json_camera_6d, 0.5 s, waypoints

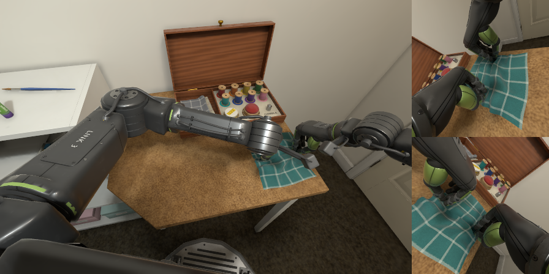R 301 37 584, 0 61 79, -43 -71 55, 0, tips 15 37 122, 22 52 126, 3 49 125, -12 51 122, -28 53 109. L 190 61 569, 0 62 79, -57 65 -51, 0, tips 13 -40 122, 23 -49 125, 4 -54 125, -13 -50 122, -28 -53 109. Base. Head 9 52. Camera 513, 0 -62 -79
{"right": {"position": [0.301, 0.037, 0.584], "rotation": [-0.904, 0.340, -0.259, -0.428, -0.714, 0.554], "gripper": 0.000, "thumb": [0.015, 0.037, 0.122], "index": [0.022, 0.052, 0.126], "middle": [0.003, 0.049, 0.125], "ring": [-0.012, 0.051, 0.122], "little": [-0.028, 0.053, 0.109]}, "left": {"position": [0.190, 0.061, 0.569], "rotation": [0.824, 0.443, -0.353, -0.567, 0.649, -0.508], "gripper": 0.000, "thumb": [0.013, -0.040, 0.122], "index": [0.023, -0.049, 0.125], "middle": [0.004, -0.054, 0.125], "ring": [-0.013, -0.050, 0.122], "little": [-0.028, -0.053, 0.109]}, "base": [0.000, 0.000, 0.000], "head": [0.151, 0.901]}

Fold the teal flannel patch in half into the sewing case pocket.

{"right": {"position": [0.299, 0.038, 0.583], "rotation": [-0.904, 0.340, -0.259, -0.427, -0.714, 0.555], "gripper": 0.007, "thumb": [0.015, 0.032, 0.123], "index": [0.022, 0.062, 0.127], "middle": [0.003, 0.062, 0.126], "ring": [-0.012, 0.060, 0.122], "little": [-0.029, 0.065, 0.110]}, "left": {"position": [0.184, 0.059, 0.566], "rotation": [0.824, 0.444, -0.353, -0.567, 0.649, -0.507], "gripper": 0.031, "thumb": [0.014, -0.024, 0.124], "index": [0.022, -0.069, 0.126], "middle": [0.004, -0.070, 0.126], "ring": [-0.013, -0.066, 0.122], "little": [-0.028, -0.069, 0.109]}, "base": [0.000, 0.000, 0.000], "head": [0.151, 0.901]}
